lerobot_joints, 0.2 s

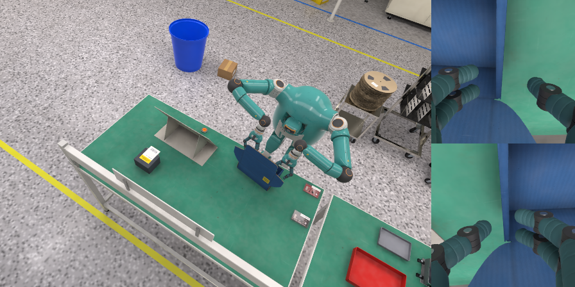R joints 108 62 -85 125 73 -77 1, 465 -122 118, 41 -1 -91, 1 100 0, 24, tips 0 -21 145, 12 20 147, -12 20 146. L joints 79 55 -51 125 63 -100 -12, 469 131 116, 41 0 -91, 2 100 0, 50, tips 0 34 146, 12 -33 147, -12 -32 146. Torso joints 456. Base. Camera 1404 208 1464, -50 -31 -81, -64 76 10
{"right_j1.pos": 107.7, "right_j2.pos": 61.9, "right_j3.pos": -85.3, "right_j4.pos": 125.2, "right_j5.pos": 73.1, "right_j6.pos": -77.5, "right_j7.pos": 1.2, "right_grip.pos": 19, "right_thumb_x.pos": 0.0, "right_thumb_y.pos": -20.9, "right_thumb_z.pos": 145.3, "right_index_x.pos": 11.5, "right_index_y.pos": 20.0, "right_index_z.pos": 146.6, "right_middle_x.pos": -11.5, "right_middle_y.pos": 20.2, "right_middle_z.pos": 146.2, "left_j1.pos": 78.8, "left_j2.pos": 54.6, "left_j3.pos": -50.5, "left_j4.pos": 124.8, "left_j5.pos": 63.2, "left_j6.pos": -99.8, "left_j7.pos": -11.8, "left_grip.pos": 40, "left_thumb_x.pos": 0.0, "left_thumb_y.pos": 34.2, "left_thumb_z.pos": 145.6, "left_index_x.pos": 11.5, "left_index_y.pos": -33.2, "left_index_z.pos": 146.6, "left_middle_x.pos": -11.5, "left_middle_y.pos": -32.4, "left_middle_z.pos": 146.3, "t1.pos": 456.3, "forward.pos": 0.0, "left.pos": 0.0, "turn_left.pos": 0.0}

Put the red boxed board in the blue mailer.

{"right_j1.pos": 108.2, "right_j2.pos": 61.9, "right_j3.pos": -84.8, "right_j4.pos": 124.2, "right_j5.pos": 75.9, "right_j6.pos": -77.8, "right_j7.pos": -0.4, "right_grip.pos": 19, "right_thumb_x.pos": 0.0, "right_thumb_y.pos": -21.0, "right_thumb_z.pos": 145.2, "right_index_x.pos": 11.5, "right_index_y.pos": 19.5, "right_index_z.pos": 146.8, "right_middle_x.pos": -11.5, "right_middle_y.pos": 20.5, "right_middle_z.pos": 146.2, "left_j1.pos": 79.4, "left_j2.pos": 54.4, "left_j3.pos": -49.8, "left_j4.pos": 123.6, "left_j5.pos": 66.0, "left_j6.pos": -100.6, "left_j7.pos": -12.3, "left_grip.pos": 40, "left_thumb_x.pos": 0.0, "left_thumb_y.pos": 34.3, "left_thumb_z.pos": 145.5, "left_index_x.pos": 11.5, "left_index_y.pos": -32.7, "left_index_z.pos": 146.6, "left_middle_x.pos": -11.5, "left_middle_y.pos": -32.5, "left_middle_z.pos": 146.3, "t1.pos": 456.1, "forward.pos": 0.0, "left.pos": 0.0, "turn_left.pos": 0.0}
